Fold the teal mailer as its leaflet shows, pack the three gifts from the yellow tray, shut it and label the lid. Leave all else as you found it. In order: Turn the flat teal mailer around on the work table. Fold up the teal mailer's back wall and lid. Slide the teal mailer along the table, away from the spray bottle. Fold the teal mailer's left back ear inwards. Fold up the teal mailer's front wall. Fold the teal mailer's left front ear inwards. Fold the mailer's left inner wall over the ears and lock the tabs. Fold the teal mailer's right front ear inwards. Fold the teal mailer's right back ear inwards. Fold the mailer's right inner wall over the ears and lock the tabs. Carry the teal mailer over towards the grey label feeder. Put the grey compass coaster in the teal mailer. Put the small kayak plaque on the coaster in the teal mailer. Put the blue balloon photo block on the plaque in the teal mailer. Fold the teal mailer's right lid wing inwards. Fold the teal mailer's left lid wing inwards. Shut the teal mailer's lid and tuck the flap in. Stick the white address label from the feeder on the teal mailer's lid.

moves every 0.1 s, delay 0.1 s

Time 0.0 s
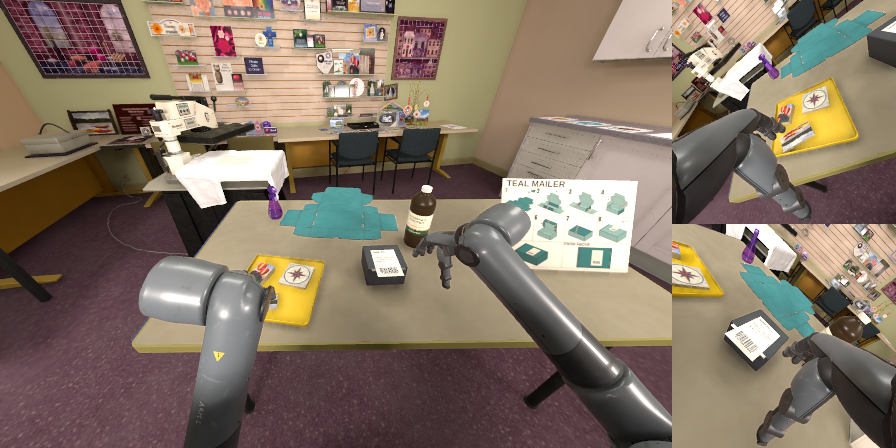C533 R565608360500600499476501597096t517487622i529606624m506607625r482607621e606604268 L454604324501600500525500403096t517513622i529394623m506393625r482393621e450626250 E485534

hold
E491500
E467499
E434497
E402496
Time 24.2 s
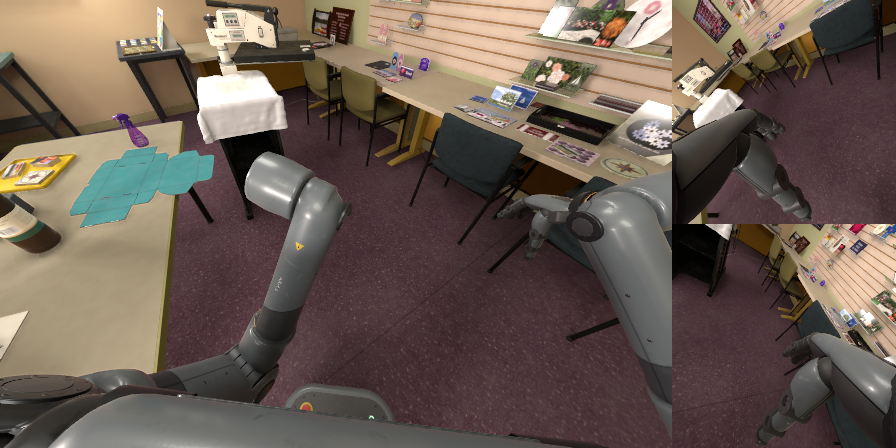C548 R605602331500600499511501599096t517487622i529606623m506607625r482607621e613599231 L489599336501600500490500401096t517513622i529394623m506393625r482393621e460621268 E506549

hold
hold
hold
R500500499 L500500500
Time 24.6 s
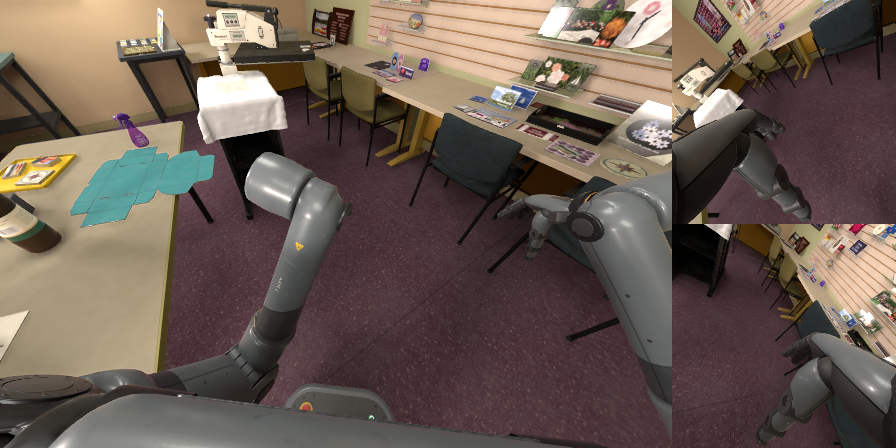C548 R605602332500600499511501599096t517487622i529606623m506607625r482607621e613599231 L489599336501600500490500401096t517513622i529394623m506393625r482393621e460621268 E506549

hold
hold
B500500500
B502500500
B506500501
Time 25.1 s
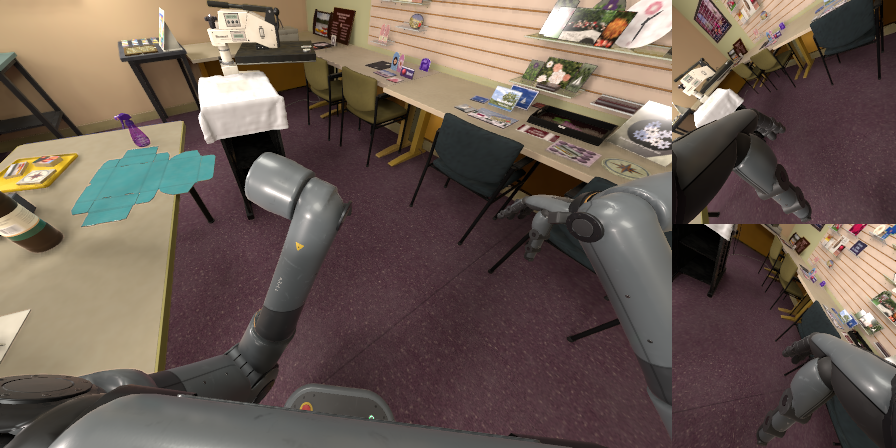C548 R605602331500600499511501599096t517487622i529606623m506607625r482607621e613599231 L489599336501600500490500401096t517513622i529394623m506393625r482393621e460621268 E506549

B512500503
B518500503
B523500502
B528500501
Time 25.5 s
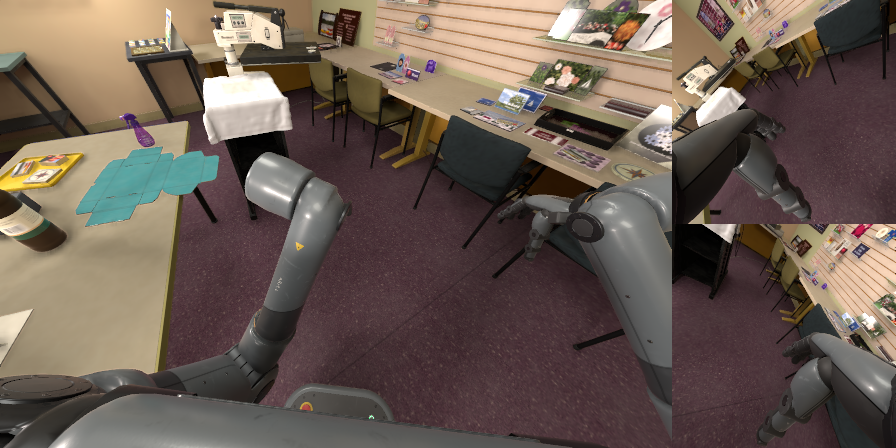C548 R605602332500600500511500599096t517487622i529606623m506607625r482607621e613599231 L489599336500600500490500401096t517513622i529394623m506393625r482393621e460622268 E506549

B533500501
B537499503
B542499505
B546499509
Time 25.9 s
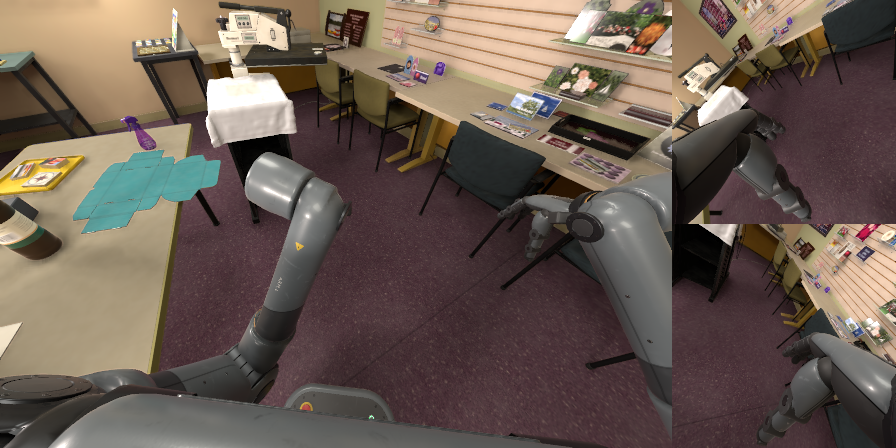C548 R605602332500600499511500599096t517487622i529606623m506607625r482607621e613599231 L489599336501600500490500401096t517513622i529394623m506393625r482393621e460622268 E506549

B550500512
B554500514
B559500515
B561500516
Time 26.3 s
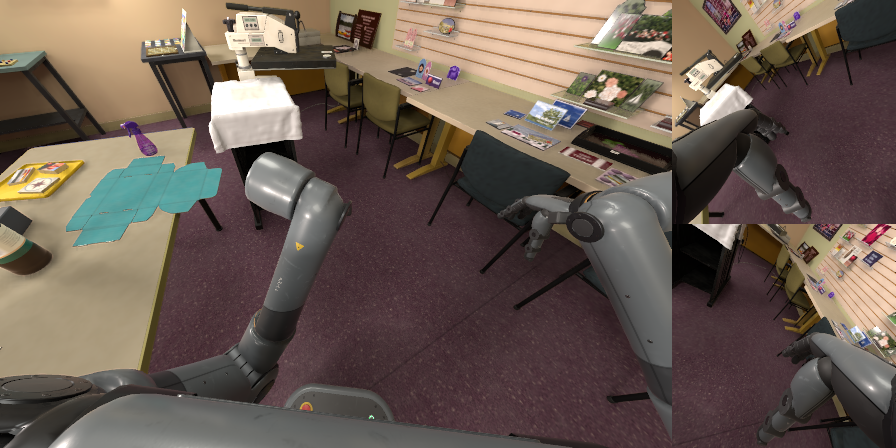C548 R605602332500600500511500599096t517487622i529606623m506607625r482607621e613599231 L489599337500600500490500401096t517513622i529394623m506393625r482393621e460622268 E506549

B564500518
B566500519
B568500520
B570501522
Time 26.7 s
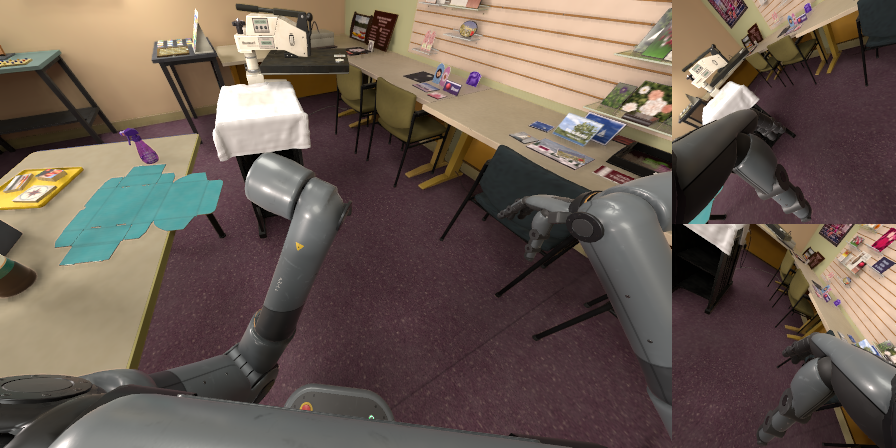C548 R605602331500600499511501599096t517487622i529606623m506607625r482607621e613599231 L489599336500600500490500401096t517513622i529394623m506393625r482393621e460622268 E506549

B572501523
R499500501 B573501522
B573501521
B573501522
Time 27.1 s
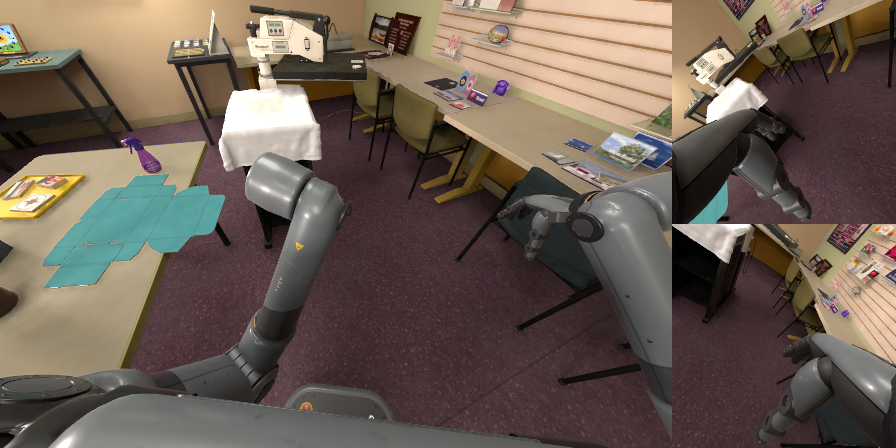C548 R605602331500600499511501599096t517487622i529606623m506607625r482607621e613599231 L489599336500600500490500401096t517513622i529394623m506393625r482393621e460621268 E506549

B573501522
L499500500 B572501521
B570501521
B569501521
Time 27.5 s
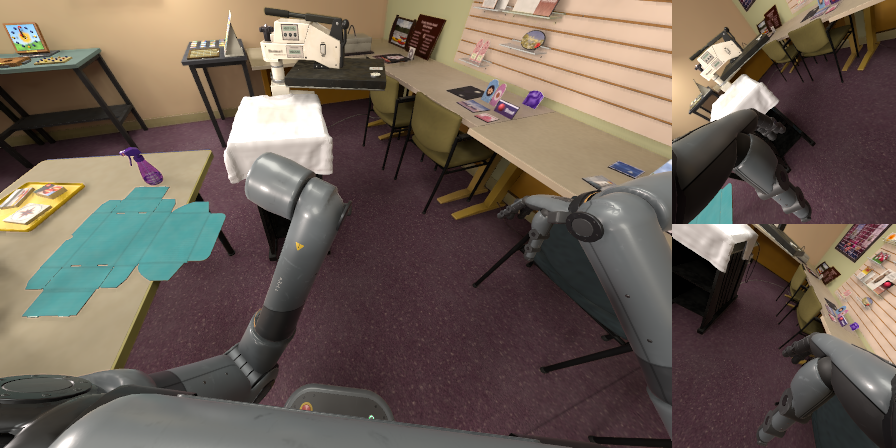C548 R605602331500600499511501599096t517487622i529606623m506607625r482607621e613599231 L489599336500600500490500401096t517513622i529394623m506393625r482393621e460621268 E506549

B567501520
B565501519
B563501518
R500500499 B560501518
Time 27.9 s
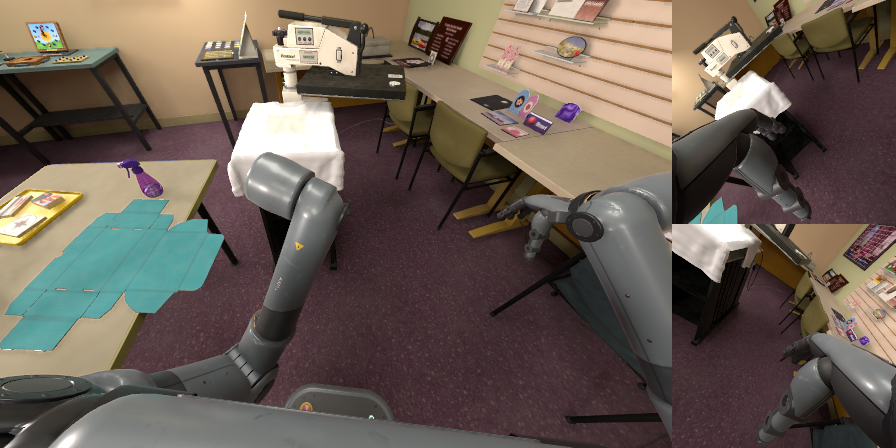C548 R605602331500600499511501599096t517487622i529606623m506607625r482607621e613599231 L489599336500600500490500401096t517513622i529394623m506393625r482393621e460622268 E506549

B556501516
B552501515
B548501513
R500499499 B544501512
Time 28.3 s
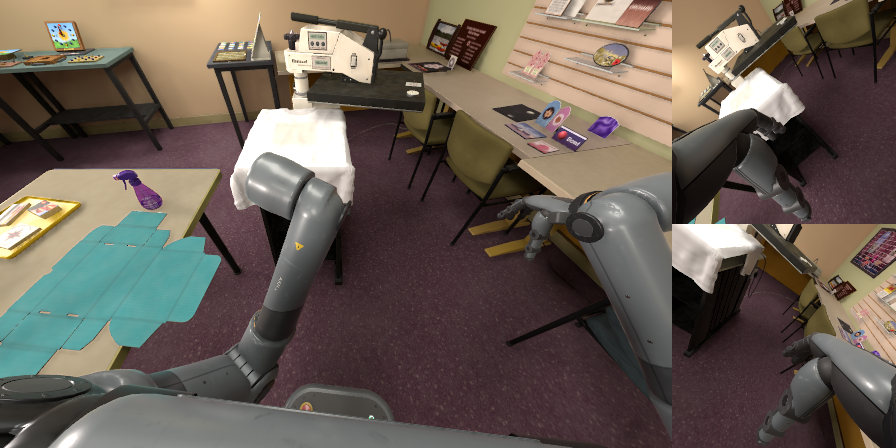C548 R605603331500600499511501599096t517487622i529606623m506607625r482607621e613599230 L489599336500600499490499401096t517513622i529394623m506393625r482393621e460621268 E506549

B540501511
B535500509
B530500507
B525500507
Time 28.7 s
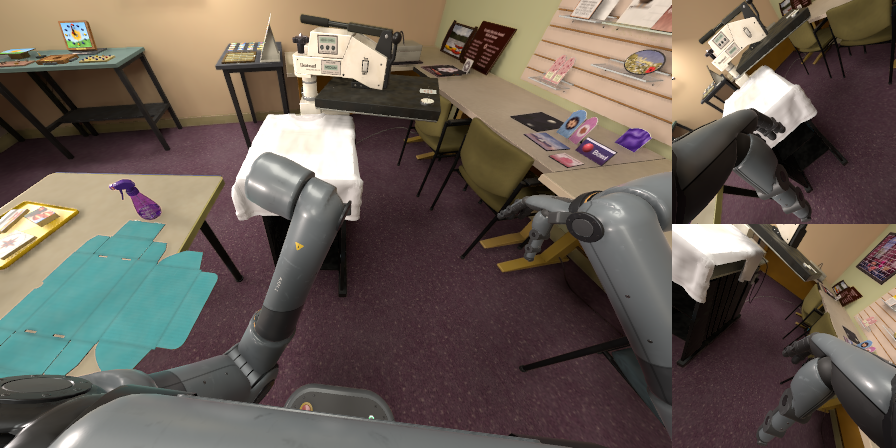C548 R605603331500600499511501599096t517487622i529606623m506607625r482607621e613599230 L489599336500600499490499401096t517513622i529394623m506393625r482393621e460621267 E506549

B519500507
B514500505
B509500504
B504500502
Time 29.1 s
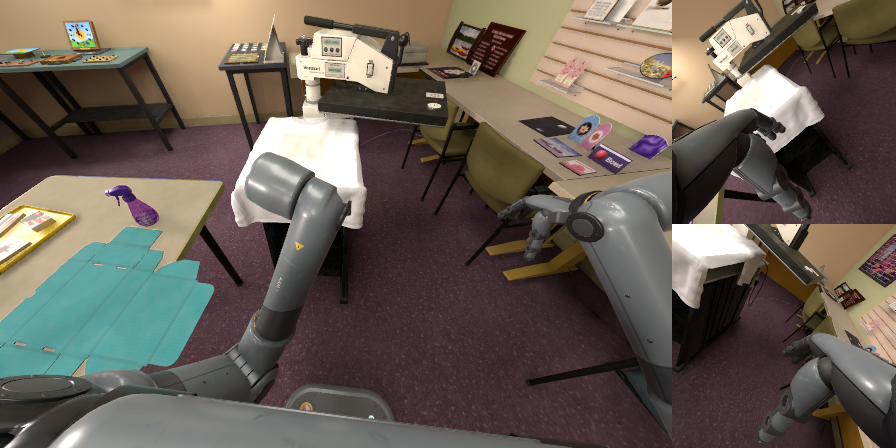C548 R605603331500600499511501599096t517487622i529606623m506607625r482607621e613599230 L489599336501600499490499401096t517513622i529394623m506393625r482393621e460621268 E506549

B501500504
B501500510
B503500519
B504500527
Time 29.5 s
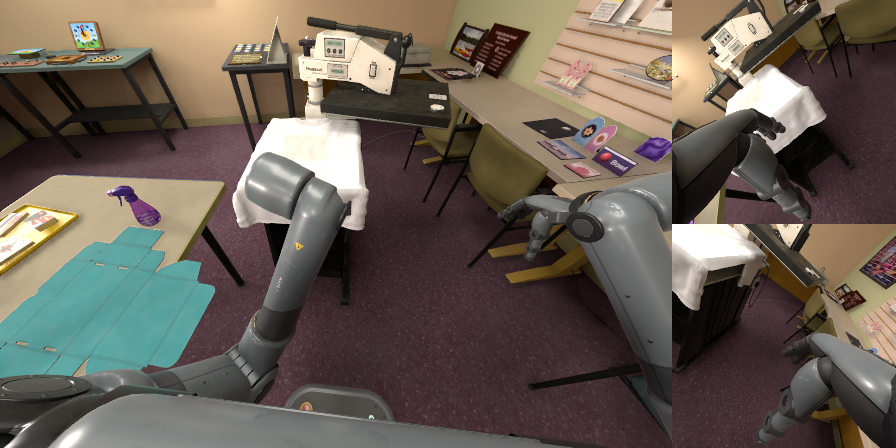C548 R605602332500600499511501599096t517487622i529606623m506607625r482607621e613599231 L489599336500600500490500401096t517513622i529394623m506393625r482393621e460622268 E506549

R499500502 B505500534
B506500540
R499500500 B507501546
L499500500 B508501553
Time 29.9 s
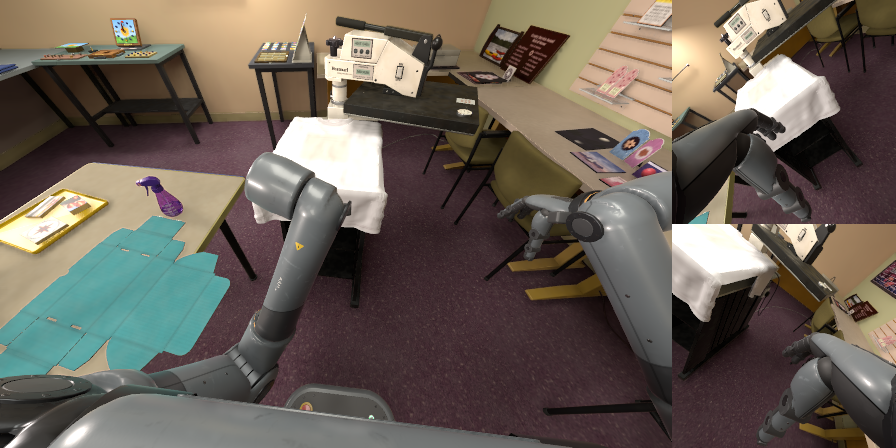C548 R605602332500600499511501599096t517487622i529606623m506607625r482607621e613599231 L489599336500600500490500401096t517513622i529394623m506393625r482393621e460622268 E506549

R499500501 B509501558
B510501562
B511501567
R499500500 B511501571
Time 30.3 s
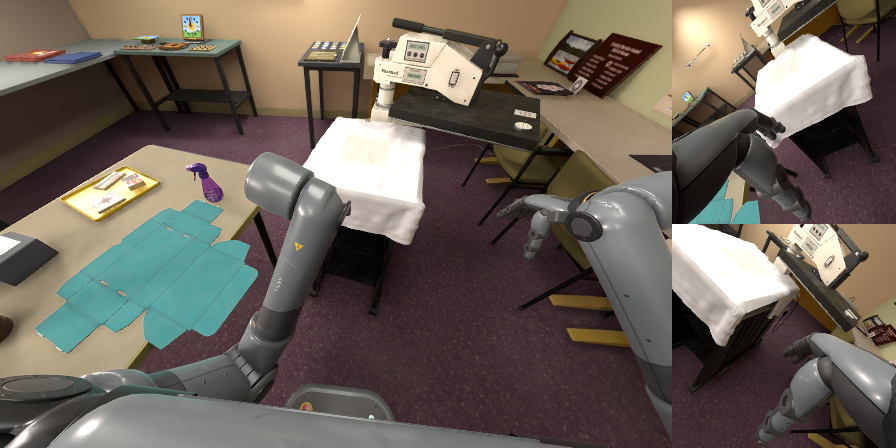C548 R605603332500600499511501599096t517487622i529606623m506607625r482607621e613599231 L488599336500600500490500401096t517513622i529394623m506393625r482393621e459622268 E506549

L499500500 B511501575
B512501577
B513501579
B513501580
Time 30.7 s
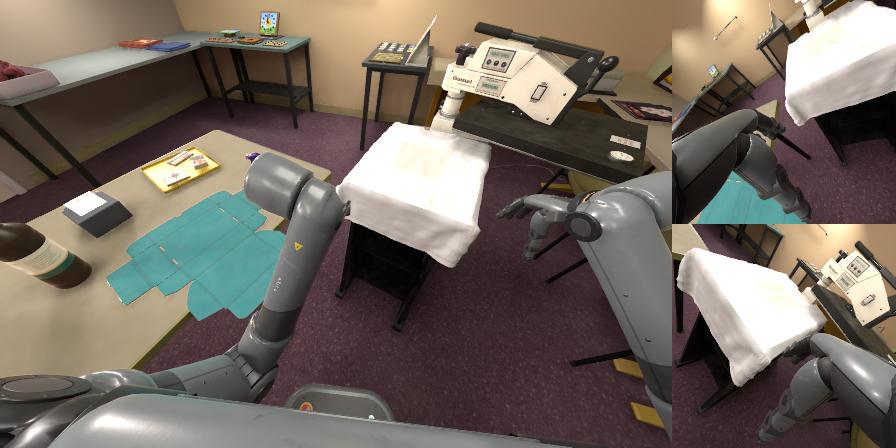C548 R605603332500600499511501599096t517487622i529606623m506607625r482607621e613599231 L488599336500600500490500401096t517513622i529394623m506393625r482393621e459622268 E506549

B512501582
B512501582
B512501581
B512501580
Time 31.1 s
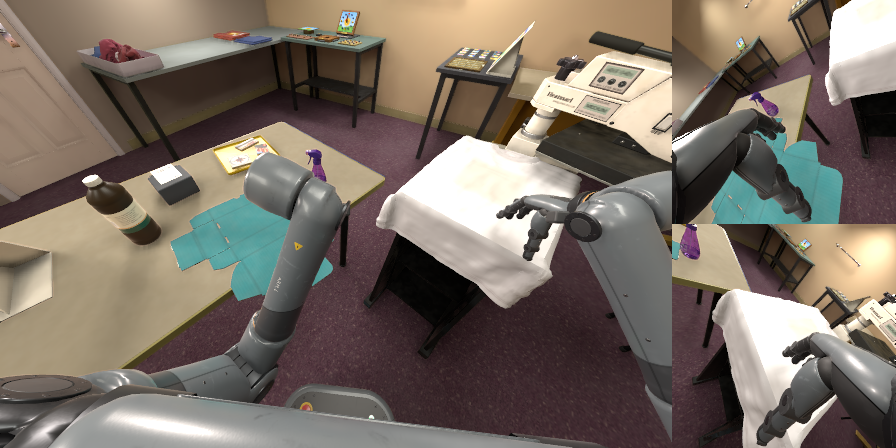C548 R605603332500600499511501599096t517487622i529606623m506607625r482607621e613599231 L488599336500600500490500401096t517513622i529394623m506393625r482393621e459622268 E506549

B512501577
B512501573
B511501570
B510501567
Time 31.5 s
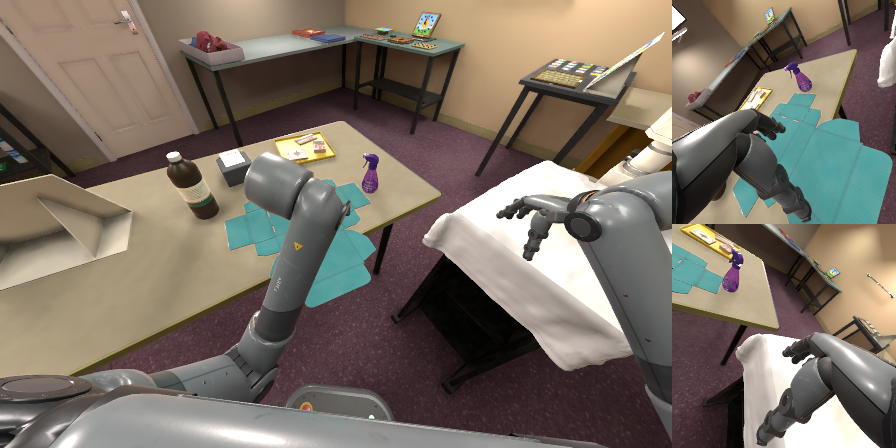C548 R605603332500600499511501599096t517487622i529606623m506607625r482607621e613599231 L488599336501600500490500401096t517513622i529394623m506393625r482393621e460622268 E506549

B509501562
B509501555
B508501550
B507501544
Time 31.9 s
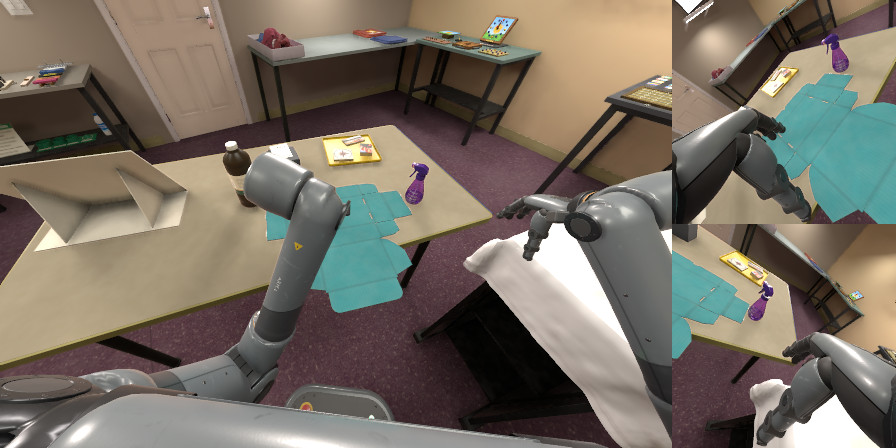C548 R605603332500600499511501599096t517487622i529606623m506607625r482607621e613599231 L488599336501600500490500401096t517513622i529394623m506393625r482393621e460622268 E506549

R501500499 B505501538
B504501530
L501499499 B503501523
B503501516
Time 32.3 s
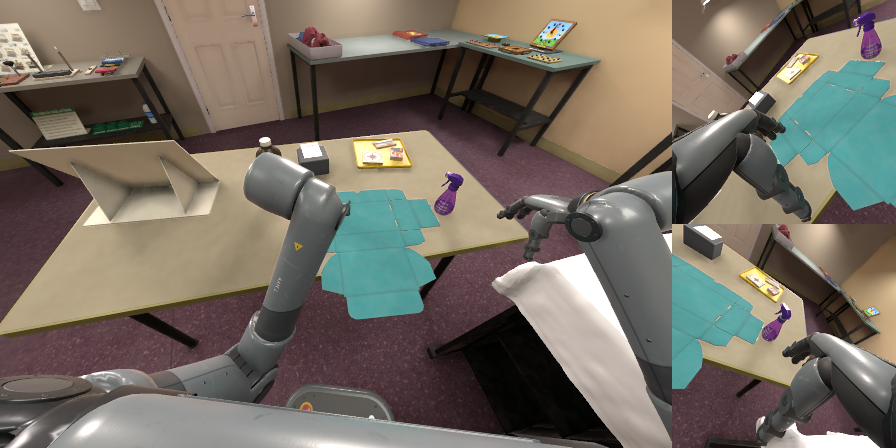C548 R605603332500600499511501599096t517487622i529606623m506607625r482607621e613599231 L488599336501600500490500401096t517513622i529394623m506393625r482393621e460622268 E506549

R501500499 L502500500 B501501509
hold
hold
hold
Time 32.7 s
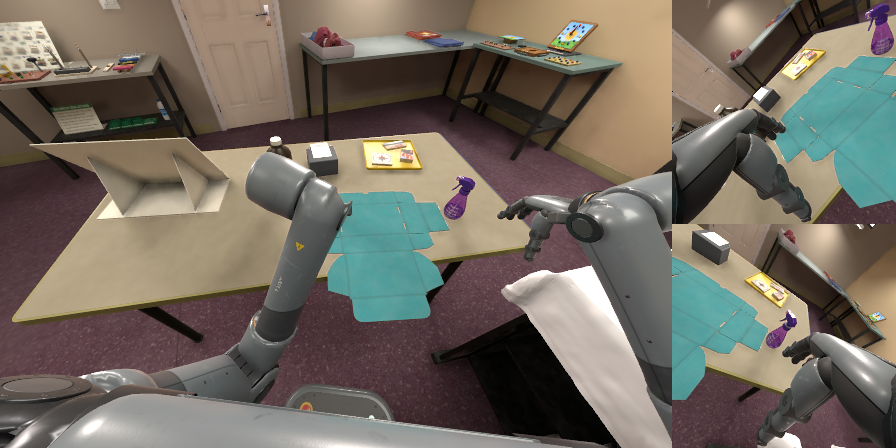C548 R605603331500600499511501599096t517487622i529606623m506607625r482607621e613599230 L489599336501600499490500401096t517513622i529394623m506393625r482393621e460621268 E506549

hold
hold
Rt500499500i500502500 B500500500
Rt500493497i501508496m500504498r500502499
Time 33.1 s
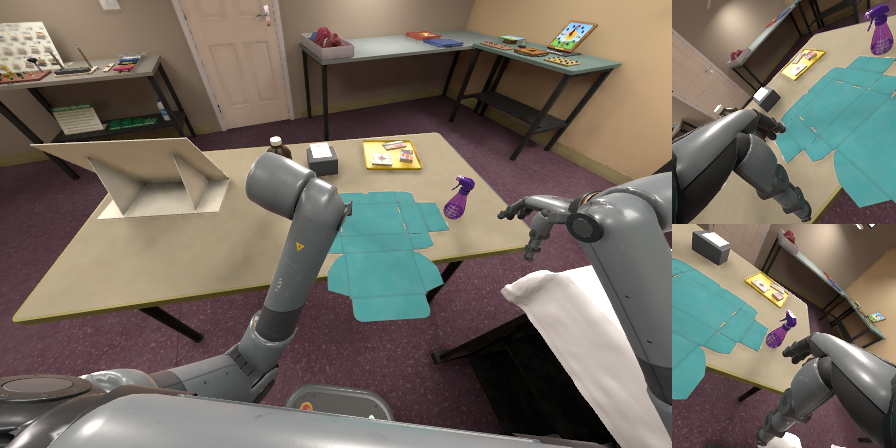C548 R605603331500600499511501599096t517487622i529606623m506607625r482607621e613599231 L489599336501600500490500401096t517513622i529394623m506393625r482393621e460621268 E506549

Rt500485492i502517490m500511493r499509495
Rt500480487i502520486m500520487r499513492
Rt500483488i502519485m500520485r498520485
Rt500489491
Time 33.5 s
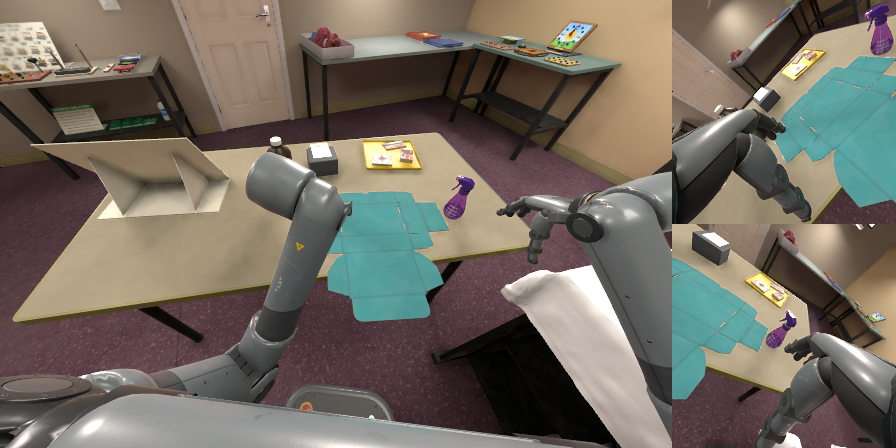C548 R605603331500600499511501599096t517474615i530619617m506617619r481614617e613599231 L489599336501600500490500401096t517513622i529394623m506393625r482393621e460621268 E506549

hold
Rr499505496
hold
Lt505497501i500498499m500499500
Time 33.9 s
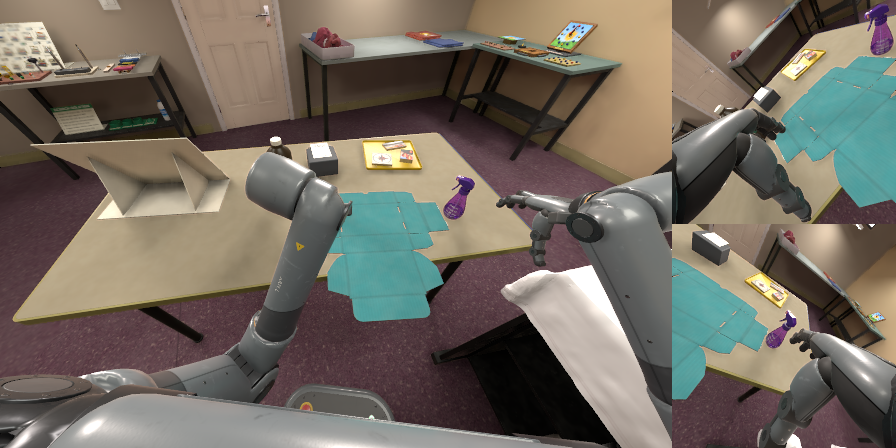C548 R605603331500600499511501599096t517463607i532630607m506631608r480630605e613599231 L489599336500600500490500401096t517513622i529394623m506393625r482393621e460621268 E506549

Lt534477502i501491496m500492499r500497499
Lt557446490i503475485m500480496r499488495
Lt555420470i504466476m500463484r498476488
Lt519409454i503471477m500464480r497473484
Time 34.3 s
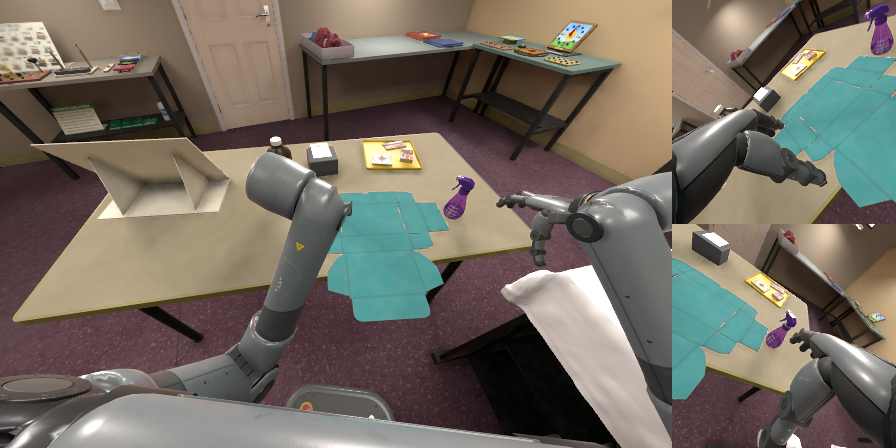C548 R605603331500600499511501599096t517463606i532630607m506631608r479631604e613599231 L489599336500600500490500401085t561482621i531381617m506380623r481386618e460621268 E506549

Lt489431460i502483484m500480486r497476482
Lm500490491r498485487
Li500497496m500495495r499492492
Lt492495498
